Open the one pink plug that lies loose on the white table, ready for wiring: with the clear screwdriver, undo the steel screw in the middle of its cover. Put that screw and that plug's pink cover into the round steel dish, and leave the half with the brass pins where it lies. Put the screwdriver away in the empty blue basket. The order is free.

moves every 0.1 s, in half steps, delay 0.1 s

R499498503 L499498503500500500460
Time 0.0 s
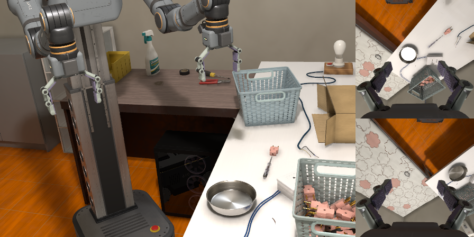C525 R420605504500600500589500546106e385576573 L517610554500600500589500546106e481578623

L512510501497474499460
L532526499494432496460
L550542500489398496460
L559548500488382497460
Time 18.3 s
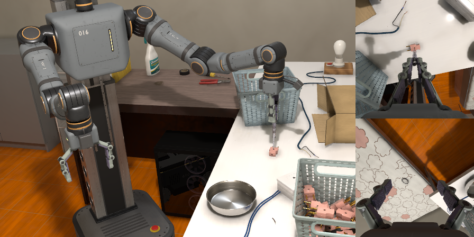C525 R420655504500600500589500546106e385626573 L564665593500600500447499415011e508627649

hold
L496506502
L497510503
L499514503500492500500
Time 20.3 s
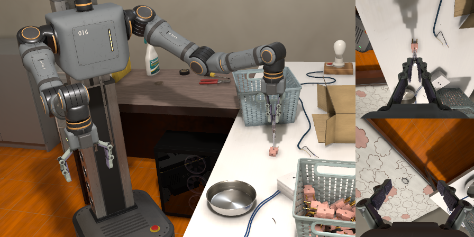C525 R420655505500600500589500546106e385626572 L564665592501600500593499464011e507627648

L499490503499514503500
L497486503499540503500
L497484503500574500500
L495488504500596500500
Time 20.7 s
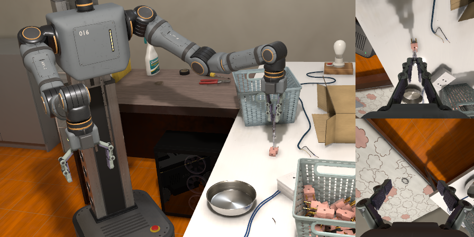C525 R421655504500600500589500546106e385626572 L564664592500600500581500442011e508627648

L495494502500604500500
L495498502500606500500
L496498502499600498500
L497498503499568498500
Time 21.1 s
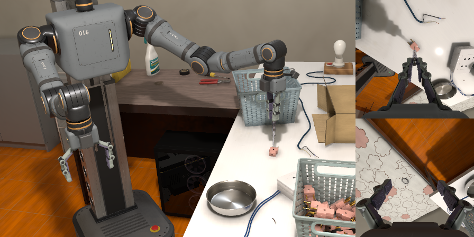C525 R421655504500600500589500546106e385626573 L564664592500600500536500407011e508627648

L497496503500532500500
hold
L498496501500502500500
hold
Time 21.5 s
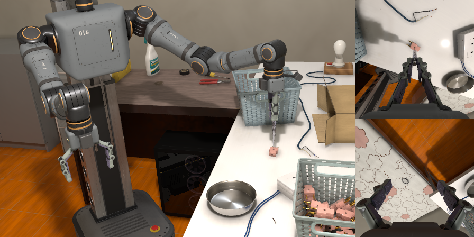C525 R421655504500600500589500546106e385626573 L564663592500600500515500401011e508627648

hold
L498506501500464500500
L497512499500436500500
L498512501500442500500
L496504502499470498500
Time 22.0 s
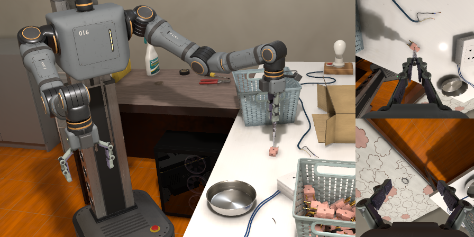C525 R421655504500600500589500546106e385626573 L564665592499600500538500407011e507627648

L498500505
L497500508
L499500503
L499500498
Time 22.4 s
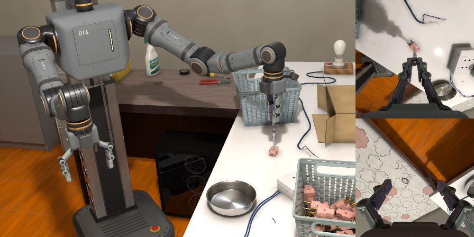C525 R420655504500600500589500546106e385626573 L564665592500600499545499411011e508628649

L497500497
L496502500
L496506502
L498508501498492501500
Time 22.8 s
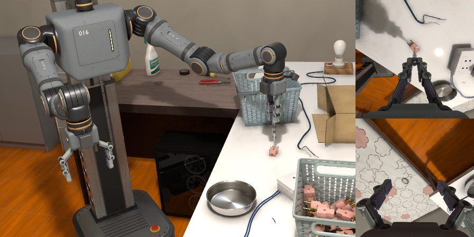C525 R420655504500600500589500546106e385626573 L564665592501600500545500411011e507627648

L498510501498452501500
L500510500498404501500
L500510500498372501500
L500510500499360503500
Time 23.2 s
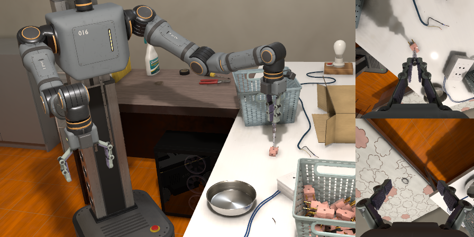C525 R420655505500600500589500546106e385626572 L564666592501600500574500433011e507627648

L500510500498358501500
L500510500500358500500
L501510502500360500500
L499510503498368501500
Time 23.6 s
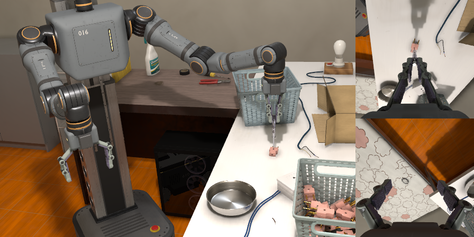C525 R420655504500600500589500546106e385626572 L564665592500600500600500504011e507627648

L499510503498408501500
L499510503500454500500
L499510503500486500500
hold
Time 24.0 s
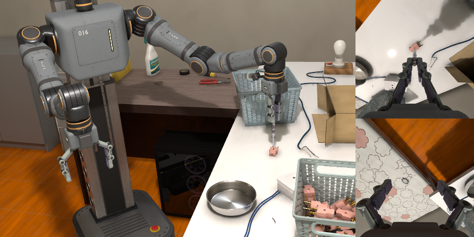C525 R420655505500600500589500546106e385626572 L564665592500600500579500562011e508627648

hold
hold
L499510503500452500500
L499510503500404500500
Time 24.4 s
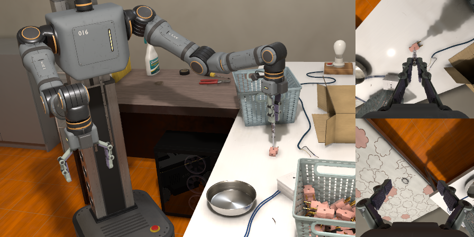C525 R420655504500600500589500546106e385626572 L564665592500600500578500562011e508627648

L500508504500372500500
L500510504500364500500
L498510505500362500500
L497510503500362500500
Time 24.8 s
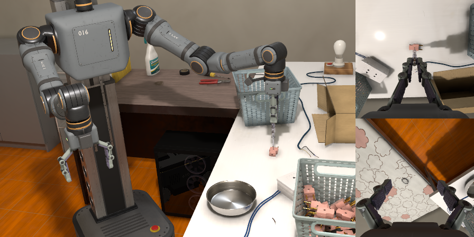C525 R420655504500600500589500546106e385626572 L564665592500600500522500598011e508627648

L497510503500364500500
L497510503500364500500
L497510503500362500500
L496510502500362500500
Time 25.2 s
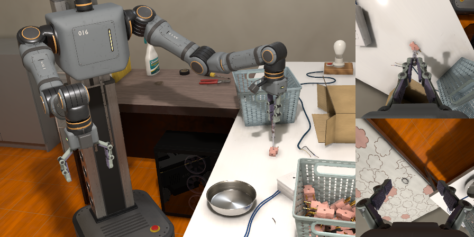C525 R420655505500600500589500546106e385626572 L564665593500600500440500580011e508627648

L496510502500362500500
L496510502500362500500
L496510502500362500500
L496510502500372500500
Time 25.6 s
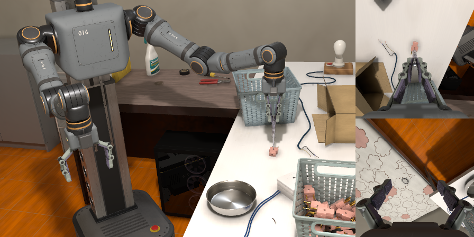C525 R420655504500600500589500546106e385626572 L564665593500600500400500496011e508627648

L496508502500418500500
L498506501500470500500
L499498503500500500500
L499490503500512500500
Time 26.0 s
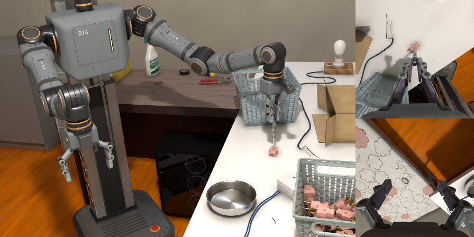C525 R420655504500600500589500546106e385626572 L564665593500600500412500453011e508627649

L499486503500550500500
L497484503500596500500
L497488503500628500500
L499494503500638500500
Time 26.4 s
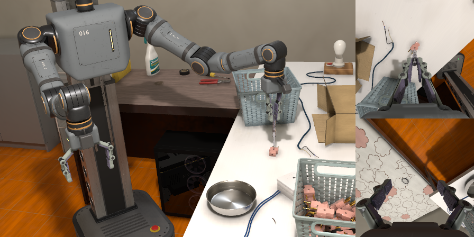C525 R421655504500600500589500546106e385626573 L564664593500600500401500490011e508627649

L498498501500638500500
L498498501500638500500
L498498501500638500500
L498498501500640500500
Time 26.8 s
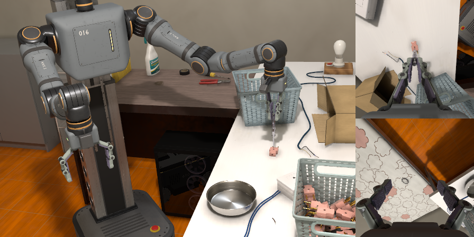C525 R421655504500600500589500546106e385626573 L564664593500600500421500561011e508627649

L498498501500640500500
L497496499500640500500
L497496499500640500500
L497496499500640500500
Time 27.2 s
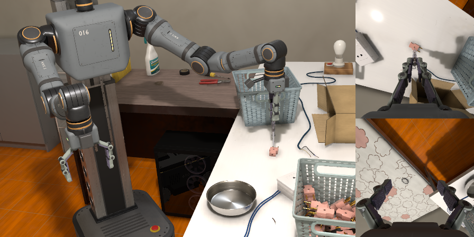C525 R421655504500600500589500546106e385626573 L565664593500600500508500600011e508627648

L497498499500640500500
L496498500500640500500
L496498500500640500500
L495498502500640500500
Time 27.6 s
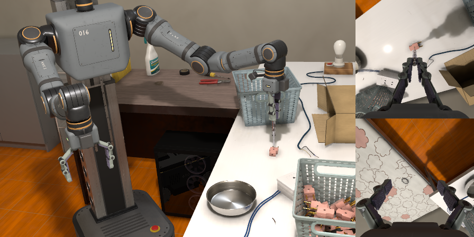C525 R421655504500600500589500546106e385626573 L565664592500600500582500557011e508626648

L496498502500638500500
L495496502500638500500
L496496502500640500500
L495496502500640500500
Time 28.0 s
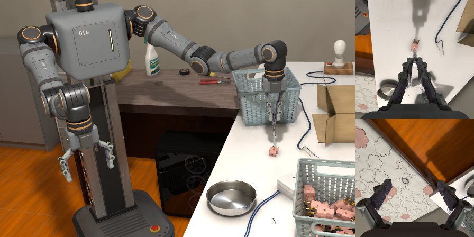C525 R421655504500600500589500546106e385626573 L564664592500600500596500473011e508627648

L495498502500640500500
L495498502500632500500
L496498502500590500500
L496496502499544498500
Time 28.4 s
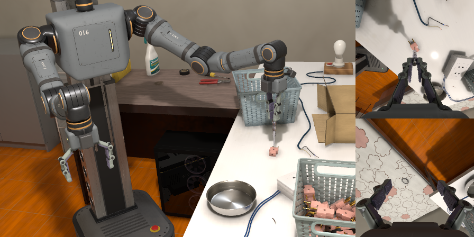C525 R421655504500600500589500546106e385626573 L564664592500600500543500410011e508627648

hold
hold
hold
L496504502500500500500
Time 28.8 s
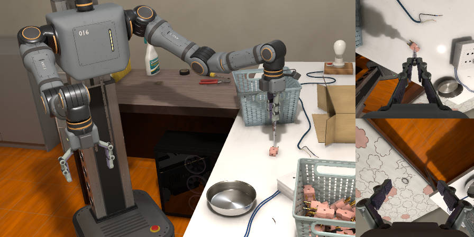C525 R421655504500600500589500546106e385626573 L564664592500600500533500406011e508627648

L496510502
L495510502
hold
L496500506
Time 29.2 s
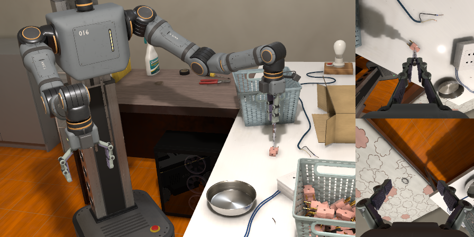C525 R421655504500600500589500546106e385626573 L564665592500600500533500406011e507628649

L496500506
L497500503
L498498496
L497500497
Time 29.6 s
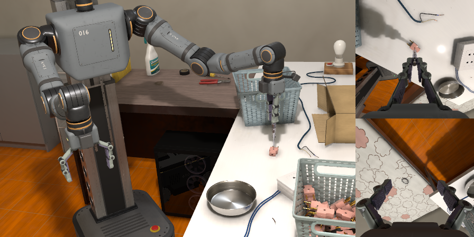C525 R420655504500600500589500546106e385626573 L564665593500600500533500406011e507628649

L496502502
L497504503
L497506503498492501500
L498508501498454501500
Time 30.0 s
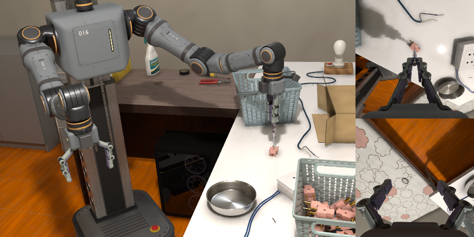C525 R420655505500600500589500546106e385626573 L563665592500600500534500406011e507628649

L498508501500412500500
L499508498501382502500
L499508498499372503500
L502508499498370501500
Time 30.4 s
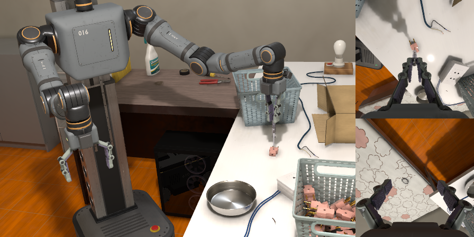C525 R420655504500600500589500546106e385626572 L564665592500600500583500445011e507627648

L501508502498368501500
L503508501500368500500
L503508501500368500500
L501508502500368500500
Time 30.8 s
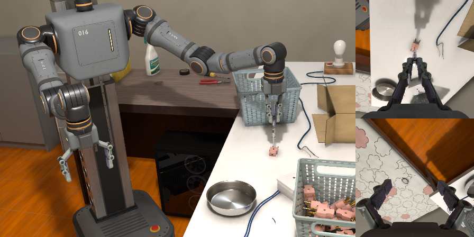C525 R420655505500600500589500546106e385626572 L564665592500600500599500513011e507627648

L502508504500368500500
L502508504498368501500
L501508506498370501500
L500508504499370498500
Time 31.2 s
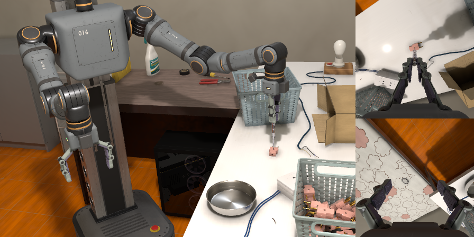C525 R420655504500600500589500546106e385626572 L565665592500600500549500587011e508626648

L500508504500368500500
L498508505500368500500
L498508505500368500500
L498508505500368500500
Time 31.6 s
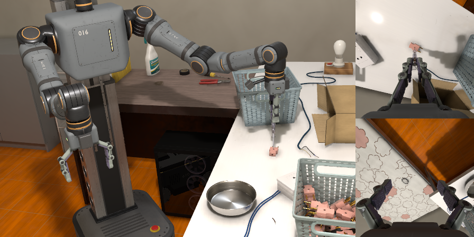C525 R420655504500600500589500546106e385626572 L565665593500600500479500598011e508627648

L498508505500368500500
L495508504500368500500
L495508504500370500500
L495508504500370500500
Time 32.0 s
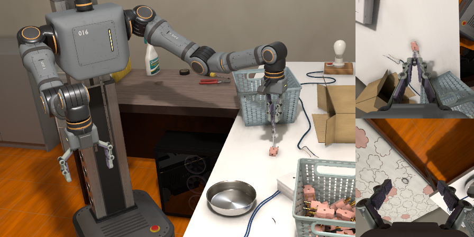C525 R420655504500600500589500546106e385626572 L564665593500600500409500542011e508627649

L495508502500378500500
L496508502500422500500
L496506502502470499500
L499498503500498500500
